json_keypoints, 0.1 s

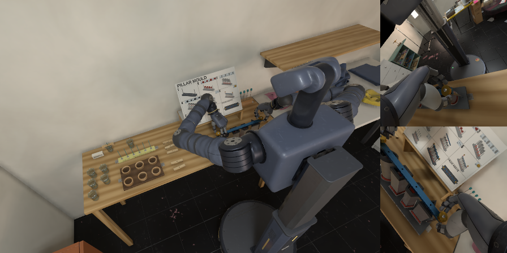R 447 -212 151, 0 -1 -100, 94 34 -1, 32, tips 14 23 124, 24 70 125, 6 71 125, -10 40 62, -22 40 56. L 448 89 154, 0 0 -100, 93 37 0, 30, tips 18 -24 124, 24 -69 125, 6 -69 125, -10 -40 62, -22 -39 55. Base. Camera -286 487 1097, 66 -20 -72, -37 -93 -8
{"right": {"points": [447.8, -211.4, 271.2, 422.8, -221.3, 151.4, 472.1, -203.5, 151.1], "thumb": [14.1, 23.0, 123.9], "index": [24.0, 69.8, 124.9], "middle": [6.2, 71.1, 125.3], "ring": [-9.8, 40.0, 62.0], "little": [-21.7, 40.0, 55.6]}, "left": {"points": [448.5, 89.0, 274.1, 471.6, 97.9, 154.1, 425.2, 79.8, 154.2], "thumb": [17.8, -24.4, 123.8], "index": [23.8, -69.2, 125.1], "middle": [6.1, -69.1, 124.7], "ring": [-10.1, -40.1, 62.1], "little": [-21.5, -39.0, 55.2]}, "base": [0.0, 0.0, 0.000]}

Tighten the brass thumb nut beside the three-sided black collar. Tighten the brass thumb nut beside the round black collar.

{"right": {"points": [448.7, -211.6, 271.9, 424.0, -221.6, 152.0, 472.6, -202.5, 151.8], "thumb": [14.4, 23.1, 123.9], "index": [23.9, 70.7, 125.7], "middle": [6.2, 71.0, 125.3], "ring": [-9.8, 41.0, 64.9], "little": [-20.7, 39.0, 59.6]}, "left": {"points": [449.5, 90.1, 274.0, 472.9, 99.2, 154.0, 425.8, 80.7, 154.1], "thumb": [16.9, -23.7, 123.8], "index": [23.6, -69.5, 125.1], "middle": [6.5, -70.1, 124.7], "ring": [-10.2, -40.4, 63.3], "little": [-21.0, -39.4, 57.4]}}
